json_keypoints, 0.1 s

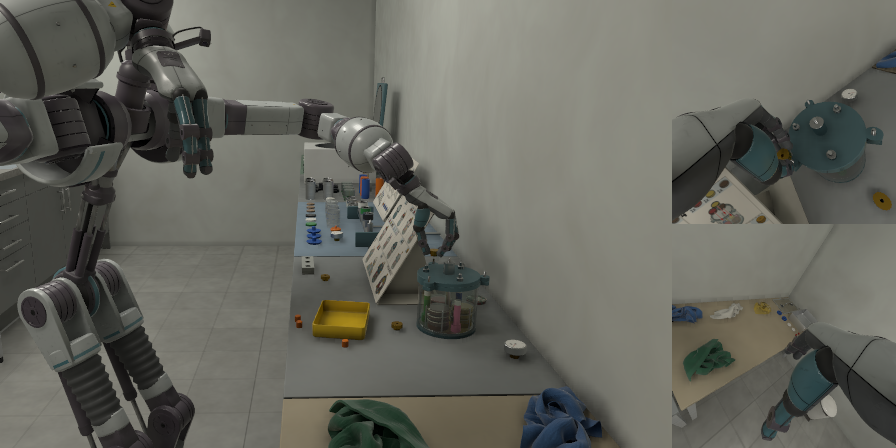R 460 -386 1298, -1 1 -100, 75 -67 -1, 119, tips 21 -14 152, 30 130 154, 6 130 155. L 752 327 986, 0 0 -100, -97 -25 0, 17, tips 22 -39 153, 34 -74 154, 9 -78 154. Base. Camera 953 -1176 1417, -29 93 -24, 95 30 1
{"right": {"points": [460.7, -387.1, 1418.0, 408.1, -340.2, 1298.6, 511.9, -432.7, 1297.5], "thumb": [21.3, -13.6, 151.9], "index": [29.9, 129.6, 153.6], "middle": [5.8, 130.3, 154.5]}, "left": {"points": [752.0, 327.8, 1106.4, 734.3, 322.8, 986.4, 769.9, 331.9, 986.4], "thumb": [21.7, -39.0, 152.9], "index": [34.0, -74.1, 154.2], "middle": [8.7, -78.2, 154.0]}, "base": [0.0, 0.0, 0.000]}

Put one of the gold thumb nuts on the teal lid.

{"right": {"points": [460.6, -387.0, 1418.1, 408.0, -340.1, 1298.7, 511.8, -432.6, 1297.6], "thumb": [21.2, -13.5, 151.9], "index": [30.0, 129.5, 153.6], "middle": [5.7, 130.2, 154.5]}, "left": {"points": [751.6, 325.1, 1101.8, 741.0, 321.9, 981.8, 762.3, 327.4, 981.8], "thumb": [22.6, -53.2, 148.9], "index": [33.0, -69.0, 152.6], "middle": [8.3, -69.6, 150.5]}, "base": [0.1, 0.0, 0.000]}
